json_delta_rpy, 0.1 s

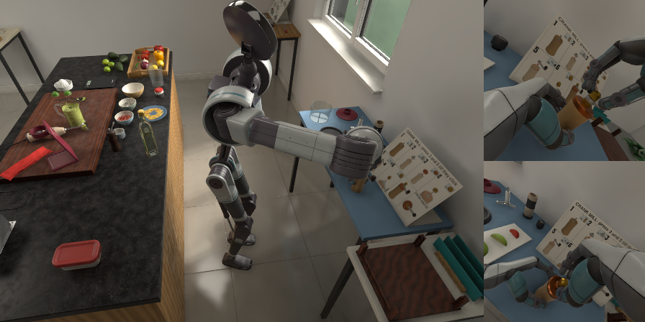R 648 -3 1016, -1 -2 -100, 87 49 -2, 28, tips 21 33 153, 34 81 154, 9 82 155. L 647 1 912, 40 -88 -26, -91 -42 1, 44, tips 22 -24 153, 33 -88 155, 10 -89 154. Base. Camera 217 -1126 2036, -12 71 -69, 99 17 0

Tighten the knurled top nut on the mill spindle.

{"right": {"position": {"x": -0.5, "y": 0.3, "z": -0.3}, "rotation": {"roll": -0.1, "pitch": -0.4, "yaw": 3.9}, "grip": 0.23}, "left": {"grip": 0.25}}
